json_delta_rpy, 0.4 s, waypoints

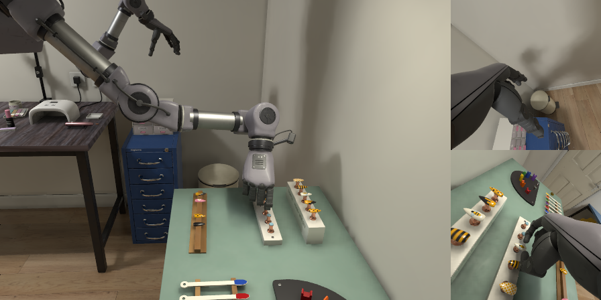R 487 -567 845, 3 6 -100, -56 -83 -7, 8, tips 15 30 109, 22 62 110, 5 43 74, -11 40 66, -27 38 59. L 523 215 1116, 0 0 -100, -100 0 0, 96, tips 15 12 123, 26 -105 124, 5 -106 125, -16 -106 122, -40 -102 103. Base. Camera 36 -1140 1331, 46 78 -42, 87 -50 2

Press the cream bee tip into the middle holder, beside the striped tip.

{"right": {"position": {"x": 11.7, "y": 16.1, "z": 3.8}, "rotation": {"roll": 11.0, "pitch": -5.5, "yaw": 0.9}, "thumb": {"thumb_x": 0.1, "thumb_y": 0.1, "thumb_z": 0.0}, "index": {"index_x": -0.5, "index_y": -0.5, "index_z": -0.1}, "middle": {"middle_x": 0.0, "middle_y": 0.1, "middle_z": -1.1}, "ring": {"ring_x": -0.2, "ring_y": -0.2, "ring_z": -0.8}, "little": {"little_x": -0.3, "little_y": 0.0, "little_z": -1.1}}, "left": {"position": {"x": -0.1, "y": -0.2, "z": -0.2}}, "base": {"forward": -0.1, "left": 0.2, "turn_left": 0.0}}
